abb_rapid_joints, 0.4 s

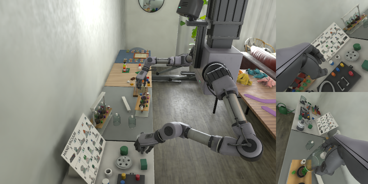R joints -2 62 98 93 -67 -55, 431 -471 289, 2 3 -100, 56 83 3, 58, tips 15 9 124, 24 82 126, 5 82 125, -12 42 56, -28 40 51. L joints -31 59 134 25 -43 32, 400 350 322, 16 -5 -99, -95 25 -17, 23, tips 15 -28 124, 22 -66 125, 5 -66 125, -11 -40 66, -27 -38 60. Torso joints 688. Base. Camera 399 1171 1092, 4 -89 -46, -100 -5 1
T_ROB_R: MoveAbsJ [-2.0,62.0,97.6,93.1,-67.3,-55.5], vmax, fine, tool0;
T_ROB_R: g_MoveTo 57.8;
T_ROB_R: Set_thumb [14.7,9.0,124.4];
T_ROB_R: Set_index [23.7,82.1,125.7];
T_ROB_R: Set_middle [5.0,81.6,125.4];
T_ROB_R: Set_ring [-11.7,42.0,56.1];
T_ROB_R: Set_little [-27.7,39.8,51.5];
T_ROB_L: MoveAbsJ [-30.8,59.3,133.5,25.0,-43.5,32.1], vmax, fine, tool0;
T_ROB_L: g_MoveTo 23.5;
T_ROB_L: Set_thumb [15.1,-27.6,124.2];
T_ROB_L: Set_index [22.2,-66.1,125.1];
T_ROB_L: Set_middle [5.0,-66.1,125.4];
T_ROB_L: Set_ring [-11.3,-40.0,65.9];
T_ROB_L: Set_little [-27.0,-37.6,59.7];
Set_torso [688.4];
Set_base [0.0,0.0,0.0];

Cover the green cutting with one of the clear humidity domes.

T_ROB_R: MoveAbsJ [1.5,50.2,85.5,83.4,-70.8,-65.2], vmax, fine, tool0;
T_ROB_R: g_MoveTo 43.2;
T_ROB_R: Set_thumb [15.3,21.0,124.4];
T_ROB_R: Set_index [22.7,75.5,125.4];
T_ROB_R: Set_middle [5.0,75.9,124.4];
T_ROB_R: Set_ring [-11.6,42.1,56.0];
T_ROB_R: Set_little [-27.5,39.9,51.4];
T_ROB_L: MoveAbsJ [-30.8,59.1,133.6,25.0,-43.7,32.0], vmax, fine, tool0;
T_ROB_L: g_MoveTo 23.6;
T_ROB_L: Set_thumb [15.1,-27.9,124.2];
T_ROB_L: Set_index [21.8,-65.3,125.1];
T_ROB_L: Set_middle [5.0,-65.9,125.4];
T_ROB_L: Set_ring [-11.3,-40.0,66.0];
T_ROB_L: Set_little [-27.1,-37.5,59.8];
Set_base [0.2,0.0,0.0];
